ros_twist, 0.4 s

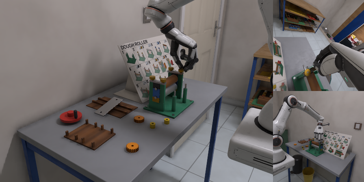R 513 -139 170, 1 -1 -100, -80 -60 0, 0, tips 36 68 170, 33 85 178, 9 86 177, -14 58 85, -30 57 77. Base. Camera 51 881 496, 54 -76 -38, -81 -58 1

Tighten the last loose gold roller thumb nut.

twist: {linear: {x: 0.001, y: 0.001, z: 0.000}, angular: {x: 0.00, y: 0.00, z: 0.00}}
gripper: {position: 0.037}
thumb: {thumb_x: -0.017, thumb_y: -0.019, thumb_z: 0.001}
index: {index_x: 0.001, index_y: 0.006, index_z: 0.000}
middle: {middle_x: 0.000, middle_y: 0.006, middle_z: 0.000}
ring: {ring_x: 0.000, ring_y: -0.002, ring_z: 0.008}
little: {little_x: -0.001, little_y: -0.002, little_z: 0.007}
cmd_vel: {linear: {x: 0.001, y: 0.001}, angular: {z: 0.002}}
